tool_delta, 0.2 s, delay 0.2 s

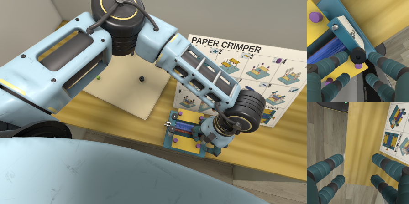R 410 297 80, 0 100 0, 9 0 100, 40, tips 19 -28 131, 19 28 131, -19 28 131, -19 -28 132. L 171 502 111, -6 100 -5, 62 0 -78, 28, tips 19 22 131, 19 -22 131, -19 -20 131, -19 20 131. Base. Head 19 63. Camera 602, 0 89 45, 100 0 0

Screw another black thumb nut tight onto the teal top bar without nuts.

R500500500500500500499i500500500m500500500r500500500 L509517499490500372501t500500500i500500500m500498500r500502500 B500500500
